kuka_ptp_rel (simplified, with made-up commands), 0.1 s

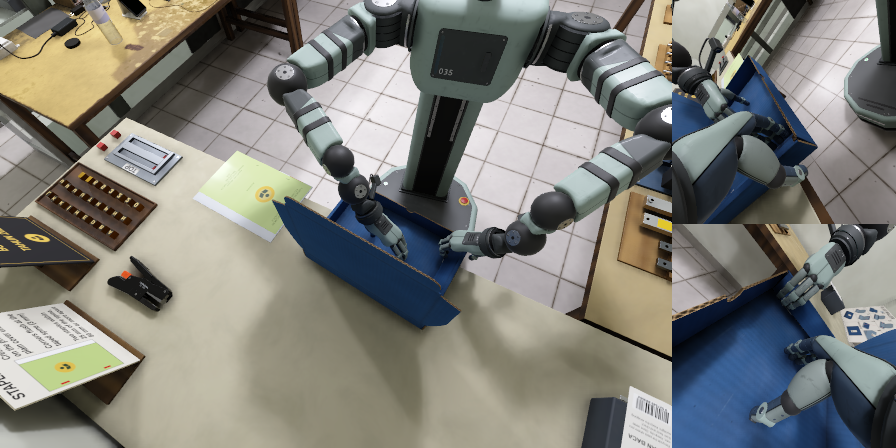R joints 85 38 81 94 40 -3 -104, 508 -69 813, 3 1 -100, 35 93 2, 81, tips 13 -7 103, 17 89 104, 3 89 105, -10 90 102. L joints 99 32 63 86 44 -31 -128, 485 109 825, 2 9 -100, 19 98 9, 45, tips 13 -13 104, 17 -70 106, 4 -71 105, -10 -70 102. Torso joints 689. Base. Camera 887 -30 1606, -44 -21 -87, -31 95 -6

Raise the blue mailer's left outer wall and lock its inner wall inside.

R: GRIP(68.8)
L: PTP_REL {A1 0.00, A2 -0.22, A3 -0.09, A4 -0.24, A5 0.09, A6 -0.10, A7 -0.01}
L: GRIP(43.9)
L: SET_thumb({thumb_x 0.0, thumb_y -2.1, thumb_z 0.5})
L: SET_index({index_x 0.1, index_y -1.6, index_z -0.4})
L: SET_middle({middle_x -1.0, middle_y -1.0, middle_z -0.3})
